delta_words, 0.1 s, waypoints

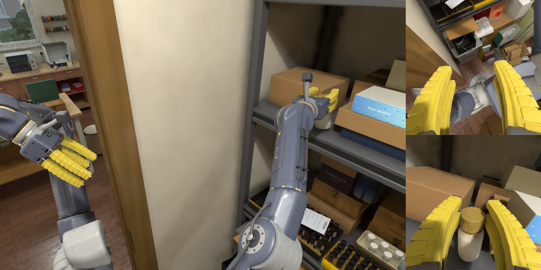R 403 325 802, 67 -2 75, 74 -15 -66, 41. L -309 427 537, 67 74 8, 22 -9 -97, 69. Camera 2038, -1 51 86, 100 1 0

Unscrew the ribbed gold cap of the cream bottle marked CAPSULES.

R left 13 down 3 away 8 tipaway 4 ccw 2 tipleft 6 close 5 L away 1 ccw 1 close 1
